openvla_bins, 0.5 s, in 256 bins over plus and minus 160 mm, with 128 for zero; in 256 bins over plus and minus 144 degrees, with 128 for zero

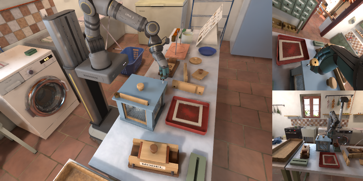R 132 -75 709, 10 73 67, 27 63 -73, 20, tips 13 22 104, 20 56 105, 5 54 105. Base. Camera 659, -10 -73 -67

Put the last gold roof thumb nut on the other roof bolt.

130 140 138 128 128 128 17 128 128 128 128 128 128 128 128 128 128 128 128
